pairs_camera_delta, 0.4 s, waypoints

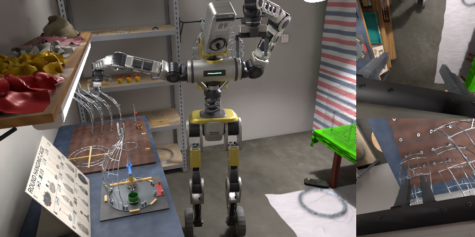R -513 -125 1916, -9 93 35, 21 36 -91, 21. L 318 -280 1306, 6 92 38, 100 -5 -4, 110. Base. Camera 791, -6 -92 -38

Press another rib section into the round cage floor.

R: position x=+115 y=-96 z=-11 rotation rx=+0.0 ry=-0.2 rz=+0.3 grip=-21 | L: position x=+0 y=+0 z=+0 | base forward=+0 left=+0 turn_left=+0.0
